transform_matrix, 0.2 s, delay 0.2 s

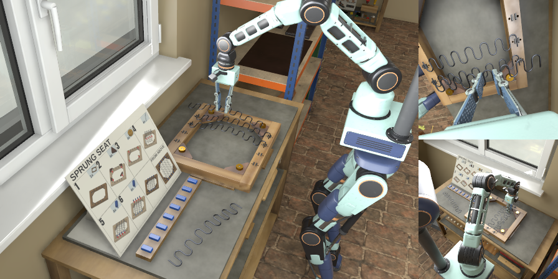R 578 81 138, 0 0 -100, 100 -1 0, 25. Base. Camera 125 1468 1070, 27 -75 -60, -93 -38 5
matrix: 0.007 1.000 0.001 0.578 1.000 -0.007 -0.001 0.081 -0.001 0.001 -1.000 0.138; gripper: 0.025
base: 0.000 0.000 0.000

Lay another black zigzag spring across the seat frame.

matrix: 0.007 1.000 -0.001 0.550 1.000 -0.007 0.001 0.179 0.001 -0.001 -1.000 0.132; gripper: 0.018
